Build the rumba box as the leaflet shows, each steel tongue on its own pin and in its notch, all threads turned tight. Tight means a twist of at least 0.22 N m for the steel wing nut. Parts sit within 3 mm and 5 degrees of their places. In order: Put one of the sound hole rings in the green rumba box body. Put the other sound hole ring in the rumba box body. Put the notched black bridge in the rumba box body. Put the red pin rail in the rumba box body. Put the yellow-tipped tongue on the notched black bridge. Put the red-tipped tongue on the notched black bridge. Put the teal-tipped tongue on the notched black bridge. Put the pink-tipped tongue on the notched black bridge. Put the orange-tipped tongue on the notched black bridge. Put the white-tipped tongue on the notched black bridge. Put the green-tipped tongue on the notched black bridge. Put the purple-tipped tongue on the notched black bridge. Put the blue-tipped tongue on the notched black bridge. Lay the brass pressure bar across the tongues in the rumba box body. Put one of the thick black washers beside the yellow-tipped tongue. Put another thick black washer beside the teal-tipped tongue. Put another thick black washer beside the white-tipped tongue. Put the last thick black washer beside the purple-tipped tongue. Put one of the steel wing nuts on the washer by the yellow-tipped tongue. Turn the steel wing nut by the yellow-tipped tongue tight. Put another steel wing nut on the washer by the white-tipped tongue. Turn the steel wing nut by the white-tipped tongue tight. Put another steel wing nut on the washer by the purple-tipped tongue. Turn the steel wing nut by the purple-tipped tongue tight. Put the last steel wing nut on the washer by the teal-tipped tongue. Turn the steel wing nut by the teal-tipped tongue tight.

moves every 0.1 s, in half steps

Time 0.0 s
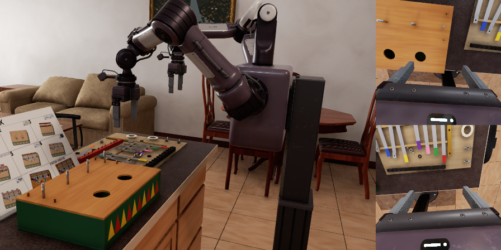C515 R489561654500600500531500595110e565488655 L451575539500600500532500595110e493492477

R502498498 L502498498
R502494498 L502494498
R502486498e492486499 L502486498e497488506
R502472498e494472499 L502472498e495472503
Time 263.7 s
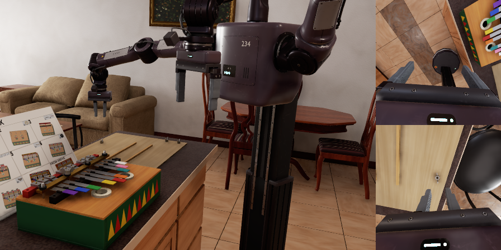C515 R394602680500600500400500498032e458515640 L507541457500600500437500578110e583456459

R508530503e497536495 L505530505e493534503
R504542499e497548493 L504544501e492544501
R503550496e497550493 L502552498e490546497
R505544495e499546496 L503548496e492544497
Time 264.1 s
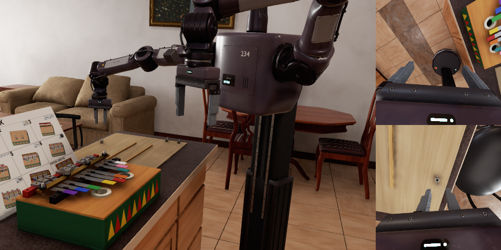C515 R394613681500600500400500498032e458524640 L507551457500600500437500578110e582465459

R507536497e498542498 L504540499e494540501
R506534499e499542496 L506536501e493540503
R506538501e499544496 L506538503e494542501
R506538501e499544496 L504538501e492542501
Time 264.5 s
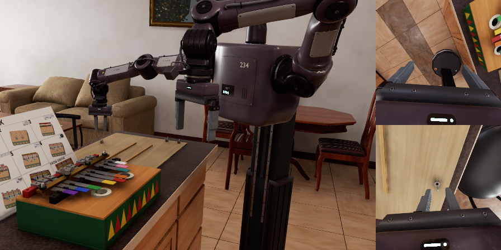C515 R394622681500600500400500498032e458533640 L507560457500600500437500578110e583474459

R506534499e497542495 L502536500e491540503
R505524497e497538495 L502528498e493534507
R505510497e497524495 L504514499e495520505
hold
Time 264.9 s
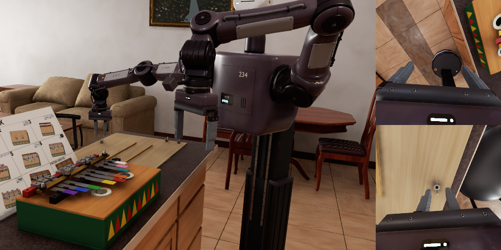C515 R394627681500600500400500498032e458540640 L507565457500600500437500578110e583481460

hold
hold
hold
R508518499500502500500
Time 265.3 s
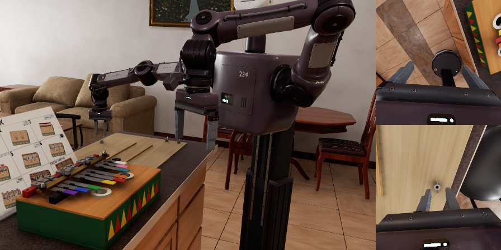C515 R394627681500600500400500499032e458540640 L507565457500600500437500578110e583481460

R510536501500504500500
R510542503500504500500
R508540501
R506526499
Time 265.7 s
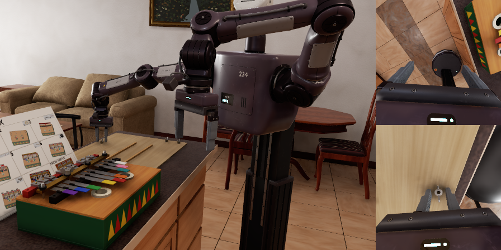C515 R396637682501600500400501501032e459544640 L507565457500600500437500578110e583481460

R505510497
hold
hold
R504496499500500502468
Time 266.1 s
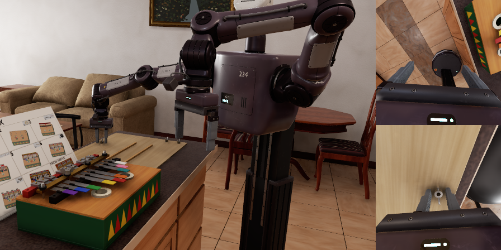C515 R395637681500600500400500501032e459545640 L507565457500600500437500578110e583481460

hold
hold
hold
hold
